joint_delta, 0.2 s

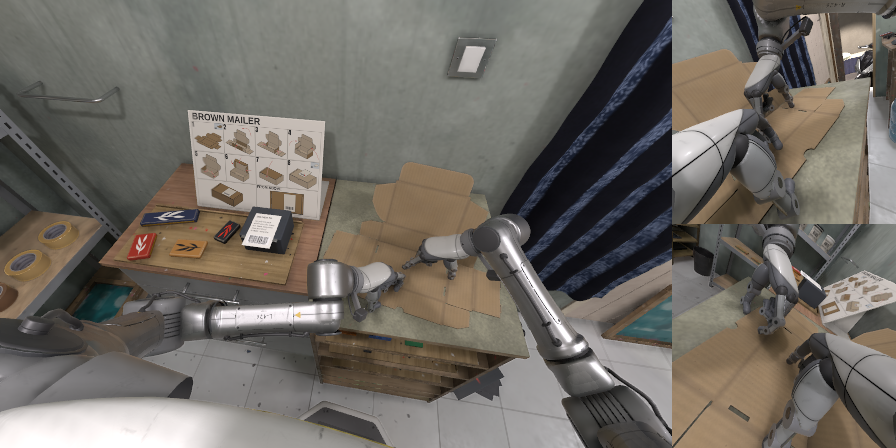R joints 24 26 -27 103 63 -83 -45, 556 -124 882, 1 1 -100, 6 100 1, 75, tips 9 -12 132, 16 112 134, 7 47 80, -11 43 72. L joints 19 31 -65 118 7 -50 50, 454 -31 876, 0 -32 -95, -80 57 -19, 30, tips 15 -19 121, 17 -83 124, 6 -47 80, -10 -43 71. Torso joints 845. Base. Head 15 50. Camera 124 20 1540, 62 17 -77, 26 -97 0

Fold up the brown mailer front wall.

R502498490483499498489485t501507502i505487504m500500500r500500500 L508497503482509513496499t500500502m500500500r500500500 T499 B500500500
